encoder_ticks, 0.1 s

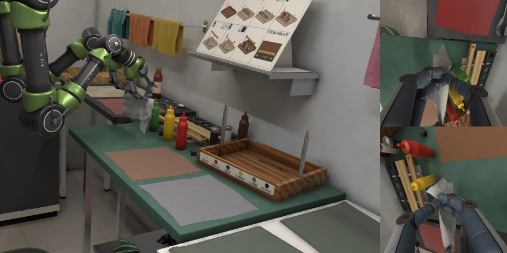R joints -25 0 133 -22 -76 -161, 508 -87 175, 34 0 -94, -94 0 -34, 0, tips 0 -10 142, 12 -3 145, -12 2 143. L joints -26 0 133 -23 -77 -161, 508 82 175, 34 0 -94, 94 0 34, 0, tips 0 5 141, 12 -7 142, -12 4 145. Torso joints 608. Base. Camera -183 -1454 532, 53 80 -28, 84 -53 10
1762,2046,3563,1796,1178,215,0,0,-10,142,12,-3,145,-12,2,143,1752,2052,3557,1789,1172,217,0,0,5,141,12,-7,142,-12,4,145,608,0,0,2048

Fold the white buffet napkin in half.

1769,2046,3525,1798,1211,221,0,0,5,135,12,-17,136,-12,-8,138,1762,2050,3521,1793,1212,226,0,0,-8,134,12,-1,140,-12,17,136,608,0,0,2048
